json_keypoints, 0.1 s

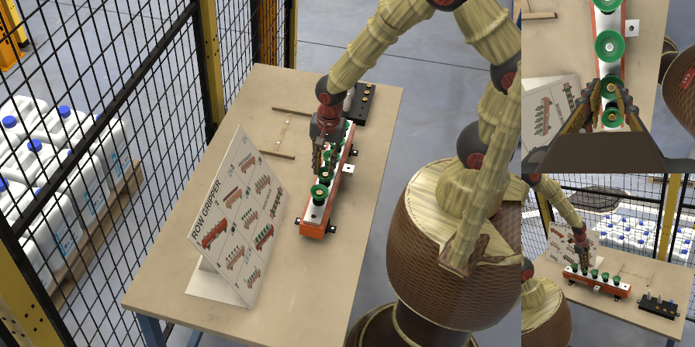R 424 59 980, 1 0 -100, -94 -33 -1, 27. Base. Camera -142 1054 2136, 44 -54 -72, -79 -61 -2
{"arm": {"points": [423.6, 58.6, 1100.2, 446.3, 66.4, 980.3, 402.3, 50.8, 980.1]}, "base": [0.0, 0.0, 0.000]}

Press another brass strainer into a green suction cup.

{"arm": {"points": [434.3, 62.4, 1097.7, 457.1, 70.3, 977.9, 413.2, 54.8, 977.6]}}
